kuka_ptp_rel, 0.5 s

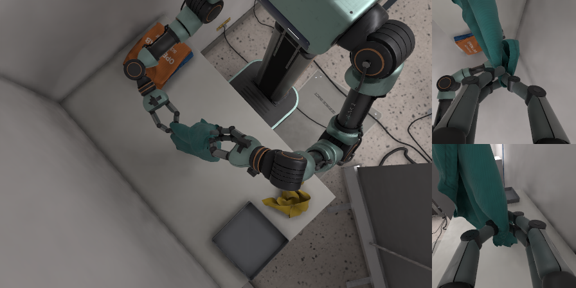R joints 12 1 75 71 -81 -1, 515 -44 254, 14 93 -33, 99 -15 1, 0, tips 0 -8 147, 12 6 147, -12 6 148. L joints 17 24 129 74 -97 -143, 455 102 515, 27 -74 -61, 93 4 36, 0, tips 0 3 145, 12 -6 148, -12 -7 145. Torso joints 941. Base. Camera 518 179 1322, -7 -8 -99, -74 67 0

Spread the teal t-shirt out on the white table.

R: PTP_REL {A1 -4.95, A2 8.00, A3 16.08, A4 3.25, A5 -1.44, A6 11.73}
L: PTP_REL {A1 -2.25, A2 8.34, A3 0.84, A4 7.11, A5 6.06, A6 -1.79}
